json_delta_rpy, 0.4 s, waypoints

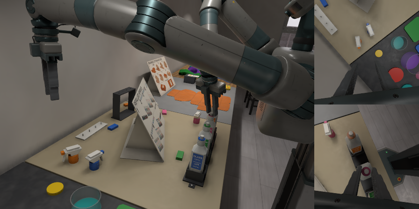R 313 -88 195, -18 -32 -93, -87 50 0, 28. L 791 381 319, 0 0 -100, -87 50 0, 49. Base. Camera 252 879 563, 31 -88 -36, -93 -36 9

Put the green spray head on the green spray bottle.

{"right": {"position": {"x": 13.9, "y": -8.3, "z": 64.2}, "rotation": {"roll": 0.1, "pitch": -0.1, "yaw": 0.0}}, "left": {"position": {"x": 0.2, "y": -0.9, "z": 0.5}, "rotation": {"roll": 0.2, "pitch": -0.1, "yaw": -0.1}}, "base": {"forward": -0.5, "left": 0.2, "turn_left": 0.1}}
